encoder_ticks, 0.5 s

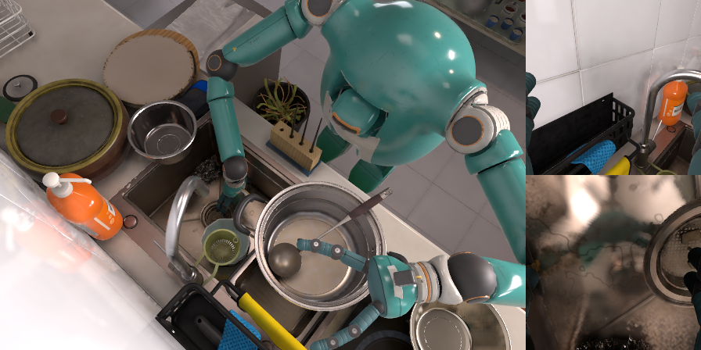R joints 62 39 -76 86 57 -70 56, 430 -146 19, 1 -4 -100, 99 16 1, 126, tips 0 -75 144, 12 72 147, -12 72 147. L joints 47 78 -1 112 -96 35 -84, 577 261 650, 82 -57 -7, -57 -82 -3, 126, tips 0 75 145, 12 -74 147, -12 -74 147. Torso joints 458. Base. Camera 701 257 1228, -30 -30 -91, -76 64 4
2749,2492,1179,3030,2696,1248,2680,126,0,-75,144,12,72,147,-12,72,147,2578,2941,2039,3325,958,2444,1094,126,0,75,145,12,-74,147,-12,-74,147,458,0,0,2048

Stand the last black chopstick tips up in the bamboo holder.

2747,2514,1189,2998,2713,1271,2626,126,0,-75,144,12,72,147,-12,72,147,2579,2941,2039,3325,958,2444,1094,126,0,75,145,12,-74,147,-12,-74,147,458,0,0,2048
